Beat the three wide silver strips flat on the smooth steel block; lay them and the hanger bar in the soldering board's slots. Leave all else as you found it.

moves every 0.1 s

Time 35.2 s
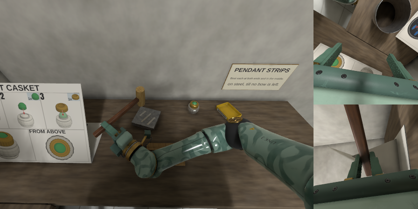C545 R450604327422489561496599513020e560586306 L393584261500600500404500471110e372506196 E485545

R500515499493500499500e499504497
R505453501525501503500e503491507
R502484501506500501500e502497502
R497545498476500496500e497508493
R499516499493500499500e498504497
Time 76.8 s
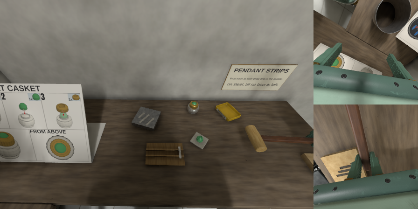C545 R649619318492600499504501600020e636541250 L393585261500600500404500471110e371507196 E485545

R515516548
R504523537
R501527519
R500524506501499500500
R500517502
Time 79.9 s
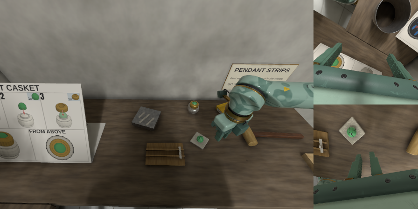C545 R555612317500600502593499538019e621540290 L394584261500600500404500471110e372506196 E485545

R439518490499521501500
R439521491499521501500
R443521491499520501500e447519537
R453518492499516501500
R468512494499511501500
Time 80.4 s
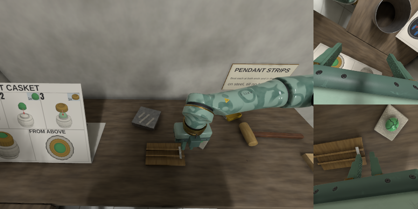C545 R526622313501600501600499504019e596549311 L394584261500600500404500471110e372506196 E485545

R483507497499506501500
hold
hold
hold
hold
R502503498
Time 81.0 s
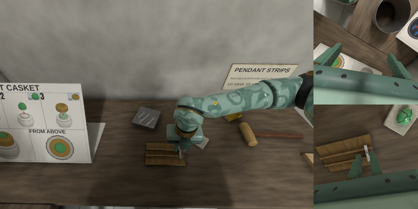C545 R521624312500600500600500498019e592551313 L394584261500600500404500471110e372506196 E485545

R504507496
R503509497
R501508499
R500505500
R500502500501501500500
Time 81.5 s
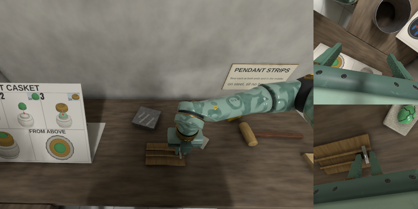C545 R522628311500600500600500498019e593553312 L394584261500600500404500471110e372506196 E485545

hold
R500500499500500500500
hold
hold
R501500500500500500480
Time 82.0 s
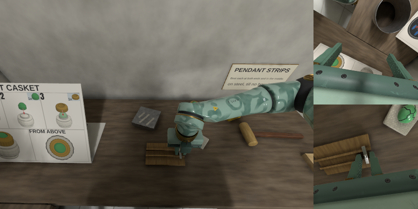C545 R522628311500600500600500498019e593553312 L394584261500600500404500471110e372506196 E485545

hold
hold
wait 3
E492499
E468499
E434498
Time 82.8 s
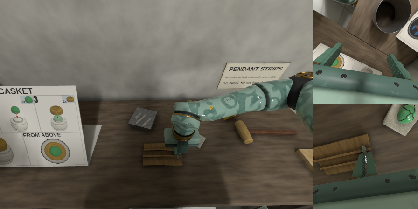C545 R517628312500600500600500504006e588553318 L392584254500600500406500465110e374506188 E481545

E404497
E389496
E395497
E421498
hold
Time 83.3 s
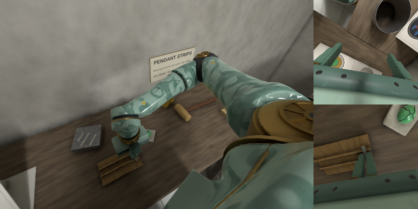C544 R476628311500600500586500551006e535554349 L393584200500600500435500424110e410507133 E453544

hold
hold
hold
hold
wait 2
R504489502500501500500
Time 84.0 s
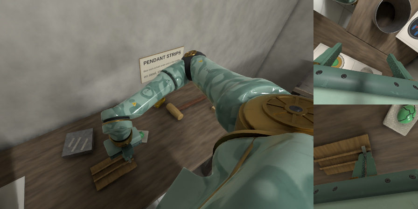C544 R472628310500600500584500555006e530554351 L395584195500600500438500421110e414507129 E450544

R510479505500504500500
R526480515500510500500
R542488525500516500500
R552493531500519500500
R554494531500520499500
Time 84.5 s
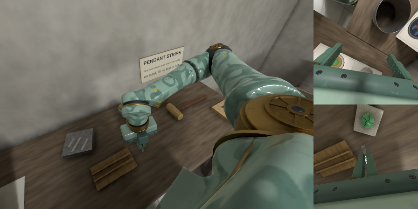C544 R485621318499600500592501540006e551548351 L395584195500600500438500421110e414507129 E450544

R554494531500521499500
R554495532500521499500
R554496532500521500500
R554497532500521500500
R554498532501521499500
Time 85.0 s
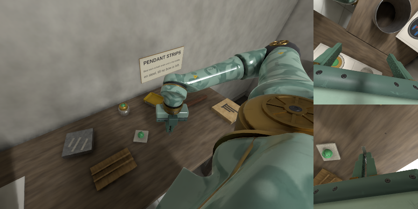C544 R515618335499600499600501500006e586542338 L395584195500600500438500421110e414507129 E450544

R554498532501520499500e543491464
R554499532500521499500
R554500532500521500500
R554501532500521500500
R553501532500520500500
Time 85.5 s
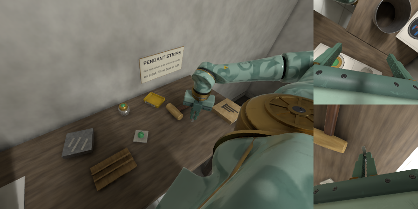C544 R544618352499600500593500463006e604537320 L395585195500600500438500421110e414507129 E450544

R553502532500520499500e513499480
R554503532500521499500e510502484
R553504532500521500500e506503490
R553505532501520500500e503502495
R552506532501520500500e500504500
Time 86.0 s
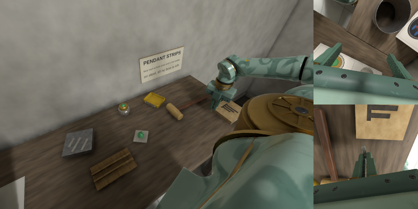C544 R569620367499600499575500434006e608538312 L395584195500600500438500421110e414507129 E450544

R550506530500519499500e498504503
R539505524500515499500e496504507
R527503517500511499500e496504507
R513502509e498503503
R504500503501502500500e500501500
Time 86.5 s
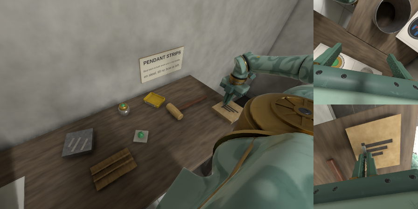C544 R590622379500600499555499416006e607540314 L395584195500600500438500421110e414507129 E450544

hold
hold
hold
R500500500
R500502500
R500506500499499499500
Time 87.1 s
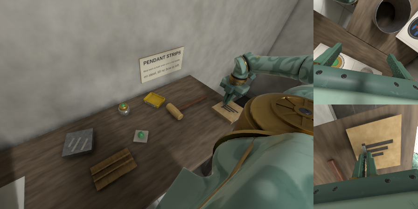C544 R590622380500600500554500416006e607540314 L395584195500600500438500421110e414507129 E450544

R500509501
R500509501
R500506500
hold
hold
